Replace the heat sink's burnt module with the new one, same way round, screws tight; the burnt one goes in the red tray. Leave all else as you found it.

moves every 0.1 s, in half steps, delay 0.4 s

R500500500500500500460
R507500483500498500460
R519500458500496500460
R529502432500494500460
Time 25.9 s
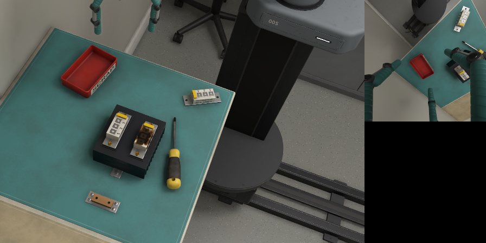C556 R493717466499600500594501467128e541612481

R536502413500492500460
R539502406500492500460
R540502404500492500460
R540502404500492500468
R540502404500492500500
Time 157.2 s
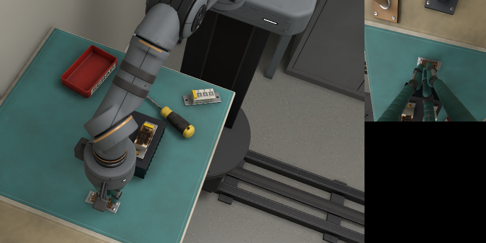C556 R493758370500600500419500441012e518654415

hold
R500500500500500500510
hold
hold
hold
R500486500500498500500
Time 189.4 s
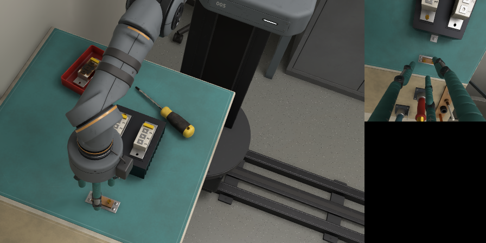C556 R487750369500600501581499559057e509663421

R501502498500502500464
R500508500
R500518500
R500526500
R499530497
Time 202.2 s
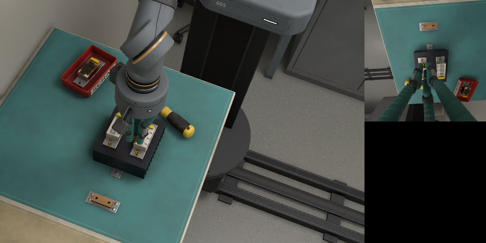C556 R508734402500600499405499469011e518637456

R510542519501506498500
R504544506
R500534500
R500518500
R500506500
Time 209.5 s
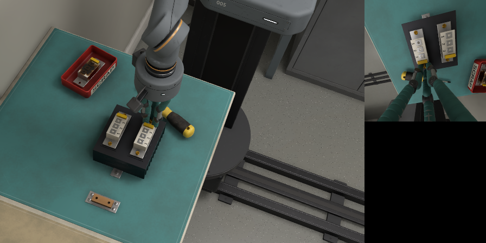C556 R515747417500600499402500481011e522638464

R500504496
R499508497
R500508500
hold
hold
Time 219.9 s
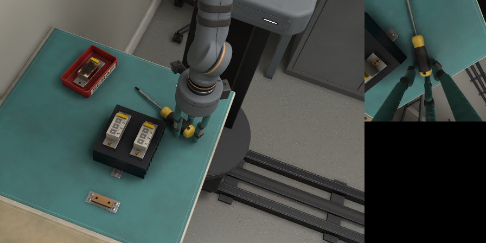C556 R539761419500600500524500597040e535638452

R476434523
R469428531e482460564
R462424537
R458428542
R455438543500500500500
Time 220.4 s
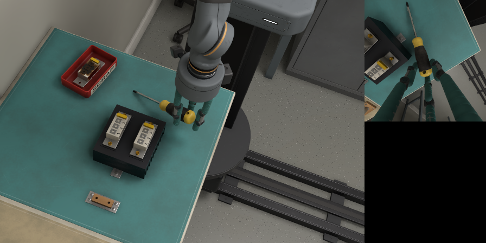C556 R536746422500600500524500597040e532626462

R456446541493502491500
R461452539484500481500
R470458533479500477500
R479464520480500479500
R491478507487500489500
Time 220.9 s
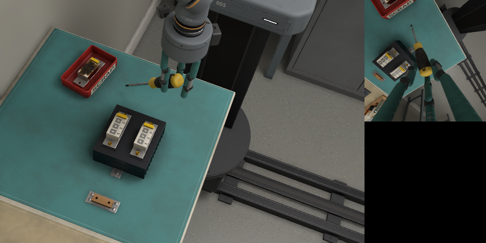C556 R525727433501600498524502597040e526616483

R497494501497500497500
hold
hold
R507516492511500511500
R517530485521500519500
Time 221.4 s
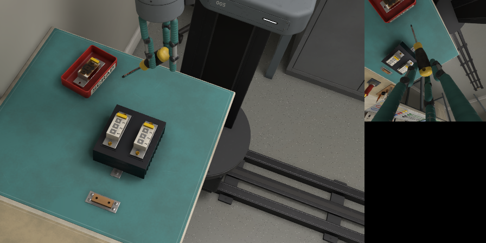C556 R519718439517597482526513596040e522613497

R529540469523500524500
R537546461521500523500
R542554458513500516500
R545560457
R541568460
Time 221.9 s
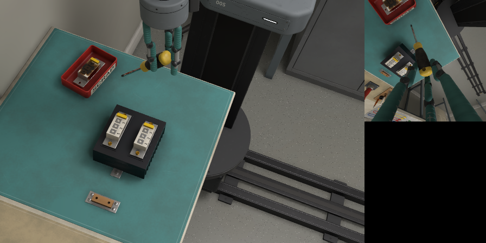C556 R521722436509599493525505597040e525615486

R539574461e521546440
R533572470
R527568476
R519566484
R511562487
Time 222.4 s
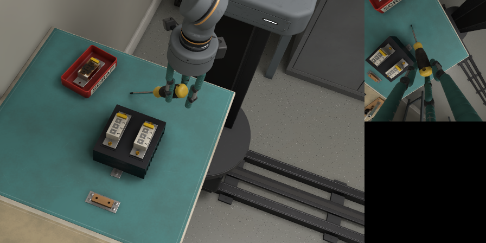C556 R533739425499600501525499597040e532625464

R505552493
R503540499
R502520501
R500506500
R499500502498500499496
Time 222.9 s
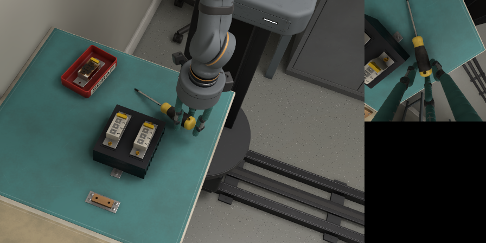C556 R539758419499600501525499597040e535637452

R499500502498500499509
hold
hold
hold
R500500500501500498515
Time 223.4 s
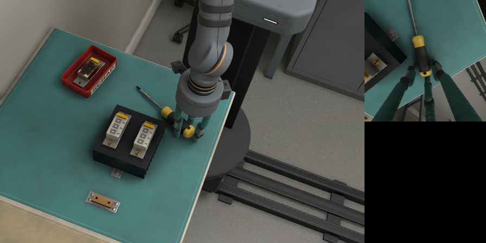C556 R539761419499600500525501597039e535638451

hold
R498500499500500500500
R500500500
hold
R500498500
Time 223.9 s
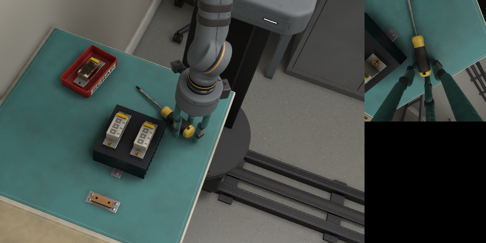C556 R539761419500600500525500597050e535638451

R500484500
R500458500
R501434498
R500416500
R500422500e495458539
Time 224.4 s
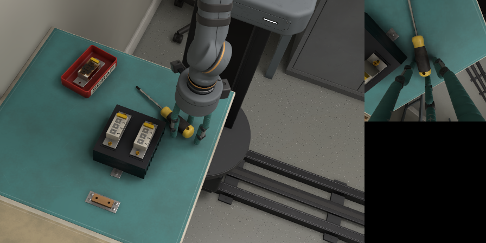C556 R539760419500600500525500597055e535637452

R500444500502500501500e497476529
R498472499
R498500499
R498522499
R500534500
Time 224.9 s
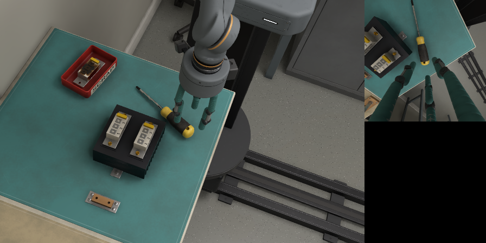C556 R539741420500600500524500597055e534626461

R500530500
R500514500
hold
hold
R500522500
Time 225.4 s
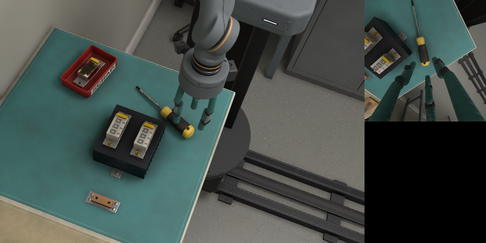C556 R538746419500600500524500597055e534629459

R499546497500502500500
R499554497
R499550497500502500500
R500542500
R500534500
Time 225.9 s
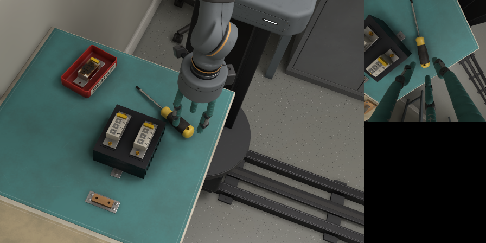C556 R538751419500600500525500597055e534632456

R500518500
hold
R500500500
hold
R500500500500500500485
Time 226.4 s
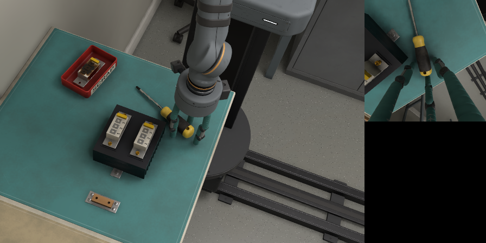C556 R538761419500600501526499597054e535639451

hold
hold
hold
R500498500500500500497
R500486500
R497468501
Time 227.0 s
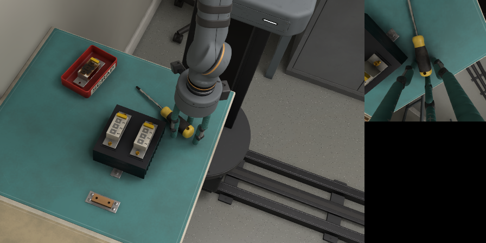C556 R538762419500600500526500597042e535639451

R494450504500500500496
R492440510500500500509
R485434518
R478434524
R471430531
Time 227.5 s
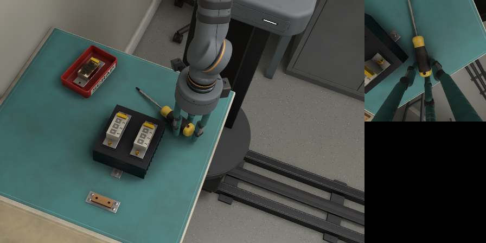C556 R538757419500600500526500597040e534634454

R463426535
R458428542
R457436545500500500500
R458446542493500491500
R463452539484500481500
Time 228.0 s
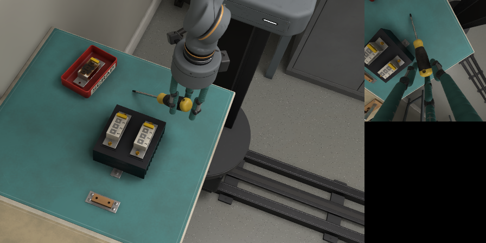C556 R532738425500600500526500597041e530621469

R471458531479500477500
R479464522480502479500
R490478509488500487500
hold
hold
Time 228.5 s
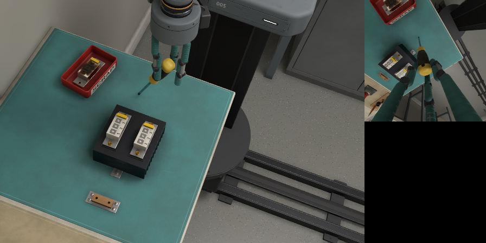C556 R521722437509599490526507596040e523613492

hold
hold
R500500500500500500504
R500500500
hold
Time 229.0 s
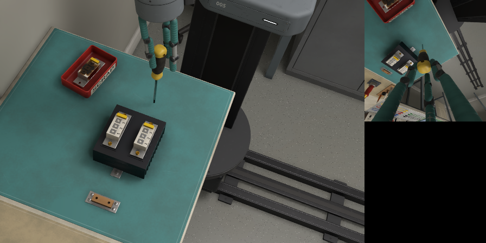C556 R519718438517597483527512596039e522613496

hold
hold
R507500494503500503506
R513500488508500507500
R518502481510500513500
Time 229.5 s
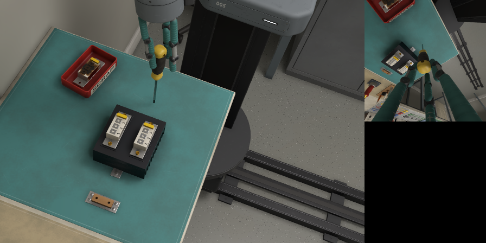C556 R519718439517597483527512596038e522613496

R521504478512500513500
R521504478512500513500
R518504481513500511500
R511504489508500507500
hold
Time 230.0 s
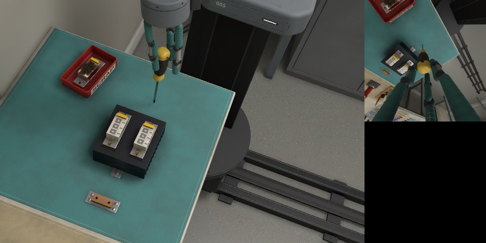C556 R522718436511599489526508596038e524613490

hold
R499498502
R501500498500500500510
R501500498
R500502500
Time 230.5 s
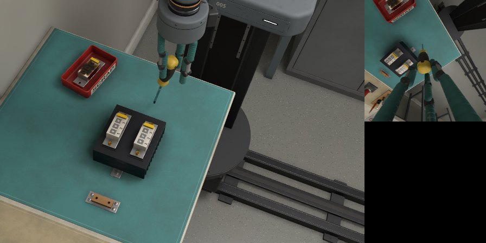C556 R525719432504600496526503596038e526614485

R498510499498500499500
R496520499497500497500
R498526499496500494491
R497526501496500494500
R497526503494500493500
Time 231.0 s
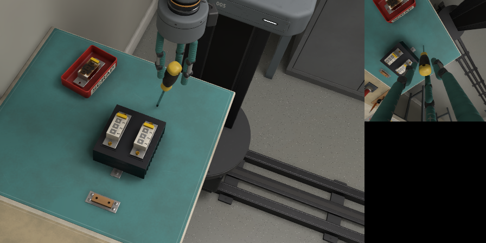C556 R525720432504600496526503596048e526614484

R495530507494500493500
R493542512496500494500
R490550515500500496500
R495522502497500497500
hold
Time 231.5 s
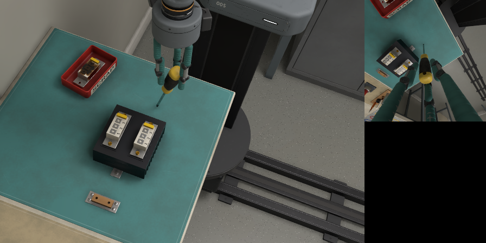C556 R525724431510599490526507596041e524615484

hold
hold
R501504498508500507500
R502508501512500513500
R503506499508500512500
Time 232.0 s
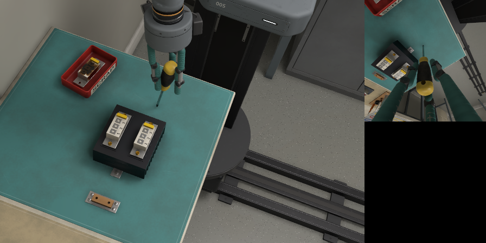C556 R524731433513598488527509596039e522617483

hold
hold
hold
R498500499500500500492
R497502501
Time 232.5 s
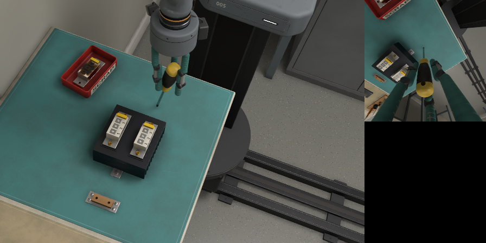C556 R524732433506600494526505596039e525617479

R493504508504500501500
R488506515507500505500
R485510516506500507500
R485510518507500505500
R486510514507500505497
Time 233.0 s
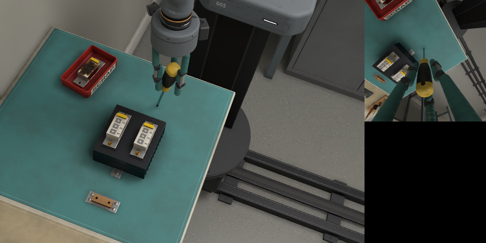C556 R524732433505600494526505596036e525617479

R488506508
R494500504
R499500504
hold
R500500500502500501500
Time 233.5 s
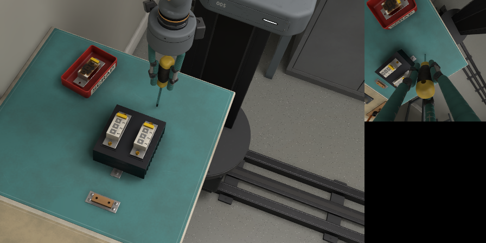C556 R520734437500600499526501597031e524618478

hold
R501500498
hold
hold
R500500500500500500490
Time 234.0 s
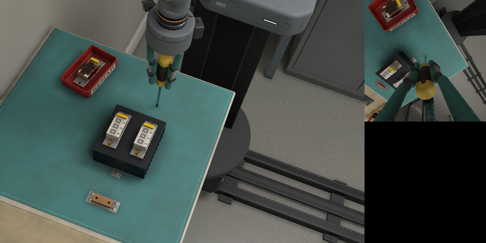C556 R519734438500600500526500597030e524618478

hold
hold
hold
hold
hold
R500498500
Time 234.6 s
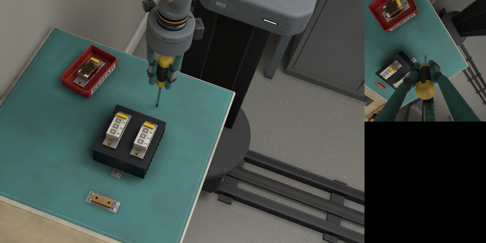C556 R519734438500600500526500597030e524618478

R500484500
R500468500
R500452500
R500440500
R500432500500500500500
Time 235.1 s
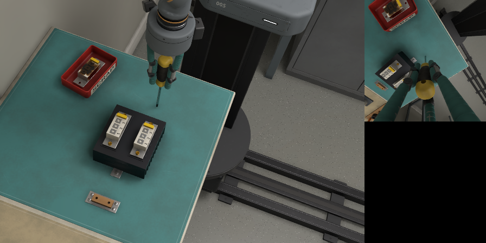C556 R519733438500600500526500597029e524617479

R500430500
R500438500
R500450500
R499470497
R501490498
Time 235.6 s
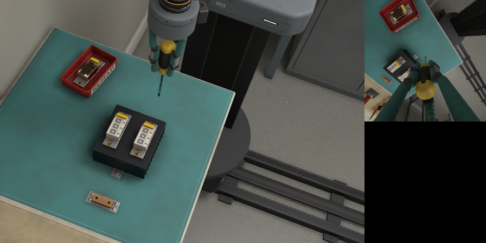C556 R519718438500600499526501597029e526612488

hold
hold
R493504474500472500500
R490506444500442500500
R486508426500422500500
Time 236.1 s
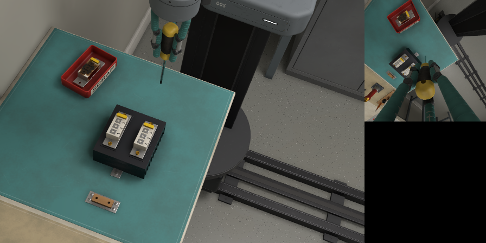C556 R519708438500600500526500597029e526611491

R486508421500412500500
R486510430498416499500
R488514444497428501500
R493524467497452501500
R498530489498474499500e494516487
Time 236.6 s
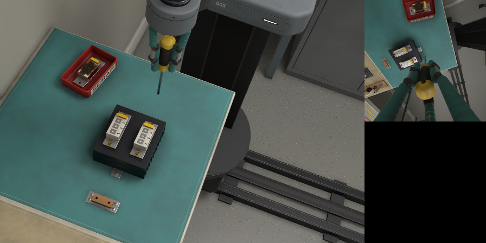C556 R517710425500600501480499598029e525614476

R500520500498490499500
R499506502
hold
R501500498500500500500
R500500500
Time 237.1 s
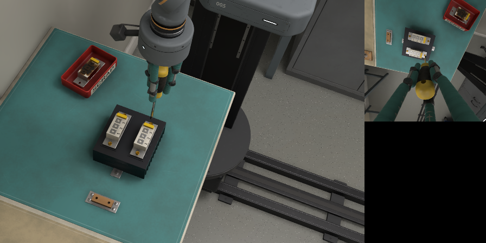C556 R515716415500600501437500577029e523619468

R500504500
R502510501
R502514501
R500514500
R500510500
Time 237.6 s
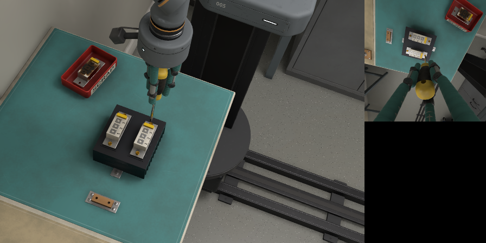C556 R515716415500600500436500577029e523619468

hold
hold
hold
R500508500502508501500
R499508497502546501500
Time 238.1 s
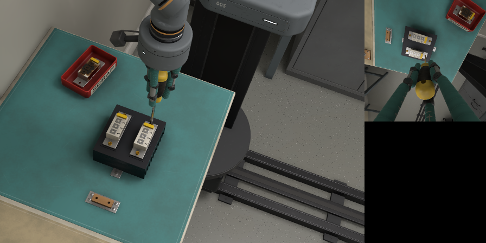C556 R515718415500600499437501577029e523619468

R499508497500586500500
R498506499500604500500
R498506499500608500500
R498506499500610500500
R498506499502610501500e498506499
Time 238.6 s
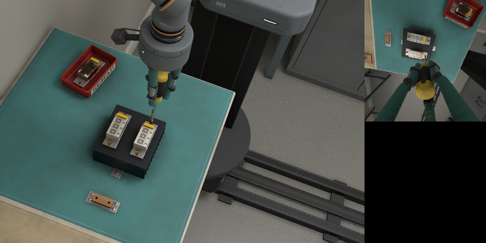C556 R515719415500600500457500590029e523619467

R498506499500608500500
R499506502500610500500
R500506500500610500500
R500506500500608500500
R500506500500608500500
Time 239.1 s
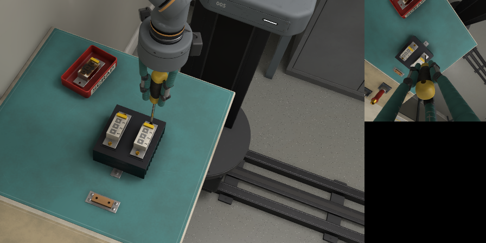C556 R515719414500600500554500584029e523620467

R499506502500602500500
R498506499500564500500e497508501
R500506500500524500500
hold
hold
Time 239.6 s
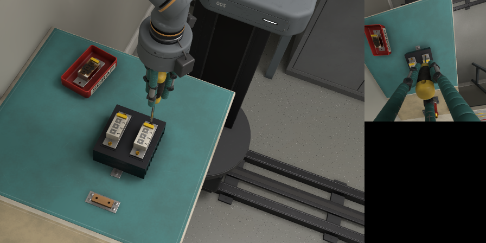C556 R515719415499600500600501497029e523619467

R498506499501546498500
R497506501500592500500
R499506502500606500500
R499506502500608500500
R500506500500610500500
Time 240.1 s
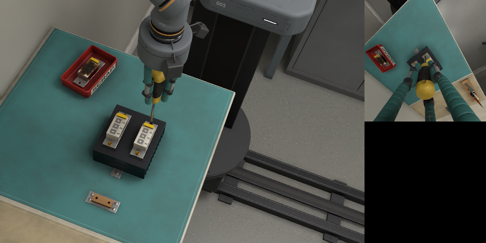C556 R515719415499600500596501474029e523620467

R502506501502610501500
R502506501501610503500e501508503
R502506501499610502500
R499506502500610500500
R500506500500610500500
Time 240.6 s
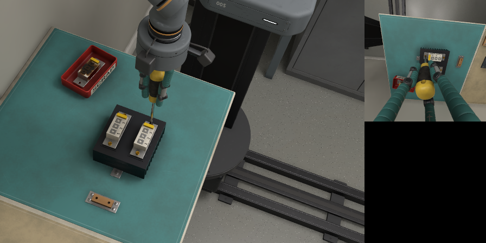C556 R515719415500600500529500404029e523620467

R501506498502610501500
R503506499501608503500
R500506500499608502500
R500506500500602500500
R498506499500564500500
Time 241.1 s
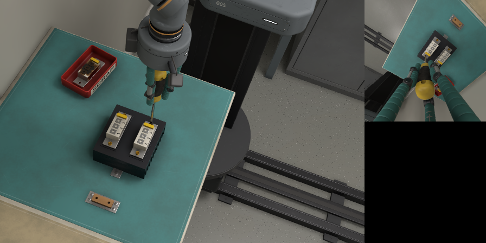C556 R515719415500600500432500427029e523621468

R501506498502524501500
hold
R500506500
R499504502
R499498502
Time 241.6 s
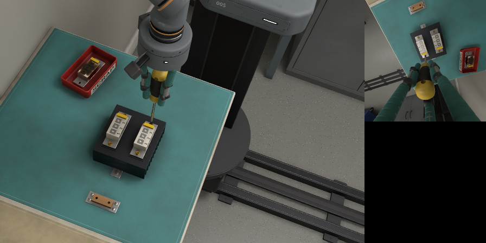C556 R515719415500600500400500497029e523621468

R500492500500492500500
R500490500500454500500
R499494502500416500500
R499500502501400498500
R498500499501396498500e498502499
